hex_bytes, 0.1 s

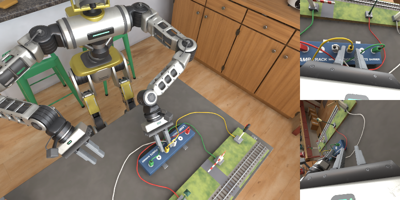R -158 649 276, 68 67 -29, -72 57 -39, 28. L 83 730 358, 37 72 -59, -85 0 -53, 28. Base. Camera 780, 2 78 63, 100 -3 0

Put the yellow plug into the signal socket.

800800800800800800BF28067FE79E800800800BF2800800800
